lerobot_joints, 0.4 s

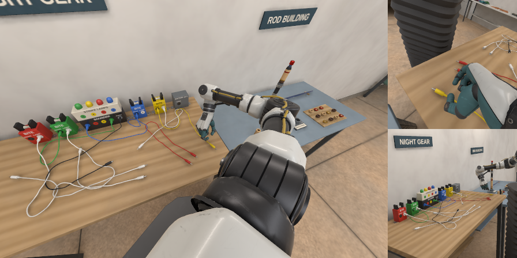R joints -7 73 92 112 -100 -77, 244 -460 56, -39 2 -92, 5 100 0, 11, tips 17 28 106, 17 66 108, 7 44 74, -10 40 66, -21 39 59. Torso joints 378. Base. Head -51 49. Camera 48 -68 627, 40 -51 -76, -78 -62 1
{"j1.pos": -6.7, "j2.pos": 72.7, "j3.pos": 91.8, "j4.pos": 111.7, "j5.pos": -99.6, "j6.pos": -76.6, "grip.pos": 12, "thumb_x.pos": 17.4, "thumb_y.pos": 28.4, "thumb_z.pos": 106.4, "index_x.pos": 17.4, "index_y.pos": 65.6, "index_z.pos": 107.6, "middle_x.pos": 6.6, "middle_y.pos": 43.7, "middle_z.pos": 73.8, "ring_x.pos": -9.7, "ring_y.pos": 40.0, "ring_z.pos": 65.8, "little_x.pos": -21.4, "little_y.pos": 38.8, "little_z.pos": 59.2, "t1.pos": 378.4, "forward.pos": 0.0, "left.pos": 0.0, "turn_left.pos": 0.0, "pan.pos": -51.4, "tilt.pos": 48.6}

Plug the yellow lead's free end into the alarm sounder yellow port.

{"j1.pos": -9.9, "j2.pos": 73.7, "j3.pos": 92.1, "j4.pos": 112.7, "j5.pos": -96.3, "j6.pos": -77.5, "grip.pos": 12, "thumb_x.pos": 16.6, "thumb_y.pos": 27.6, "thumb_z.pos": 106.0, "index_x.pos": 16.8, "index_y.pos": 65.4, "index_z.pos": 107.7, "middle_x.pos": 6.5, "middle_y.pos": 43.8, "middle_z.pos": 74.0, "ring_x.pos": -9.7, "ring_y.pos": 40.0, "ring_z.pos": 65.9, "little_x.pos": -21.2, "little_y.pos": 38.8, "little_z.pos": 59.3, "t1.pos": 378.4, "forward.pos": -0.2, "left.pos": -0.1, "turn_left.pos": 0.0, "pan.pos": -51.4, "tilt.pos": 48.6}
